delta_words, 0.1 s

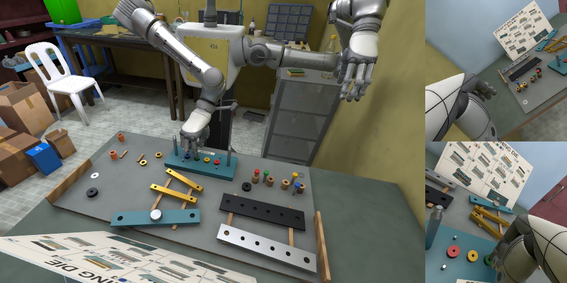R -49 463 507, -5 100 -7, -58 -9 -81, 0, tips 22 48 87, 18 52 135, 7 47 80, -11 44 71. L 391 244 570, 0 100 0, 27 0 96, 104, tips 9 10 133, 25 -112 135, 7 -113 135, -11 -113 131. Base. Camera 517, 1 63 78, 100 -2 0

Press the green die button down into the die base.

R up 5 away 1 tipaway 0t500499500i500503501m500500500r500500500 L up 1 away 1 B500500500
